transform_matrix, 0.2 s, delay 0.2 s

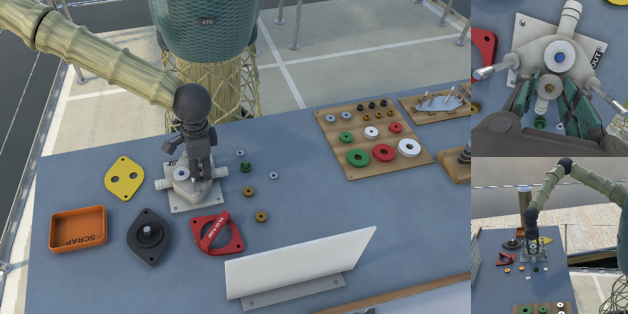R 688 -54 63, 0 0 -100, -99 -14 0, 40. Base. Camera 1305 -17 879, -62 6 -78, 10 100 0
matrix: 0.142 -0.990 0.001 0.688 -0.990 -0.142 -0.005 -0.054 0.005 0.000 -1.000 0.063; gripper: 0.040
base: 0.000 0.000 0.000

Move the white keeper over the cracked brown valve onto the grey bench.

matrix: 0.142 -0.990 0.002 0.689 -0.990 -0.142 -0.005 -0.053 0.005 -0.001 -1.000 0.079; gripper: 0.031
